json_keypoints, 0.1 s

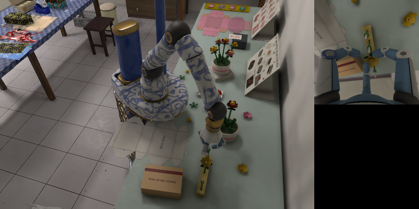R 496 -21 164, -4 -1 -100, 99 -14 -4, 32, tips 0 -25 132, 20 11 132, -21 12 132. Base. Camera 892 -553 1085, -59 40 -70, 60 80 -5
{"arm": {"points": [501.0, -20.8, 284.0, 470.6, -17.8, 165.1, 522.0, -25.0, 163.1], "thumb": [0.0, -25.0, 132.3], "index": [20.2, 11.5, 132.1], "middle": [-20.7, 11.7, 132.1]}, "base": [0.0, 0.0, 0.000]}

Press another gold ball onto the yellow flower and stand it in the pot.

{"arm": {"points": [486.7, -5.7, 286.1, 458.3, -6.7, 167.1, 506.1, -5.4, 165.3], "thumb": [0.0, -25.2, 132.2], "index": [19.0, 10.4, 131.6], "middle": [-18.8, 10.6, 131.6]}}
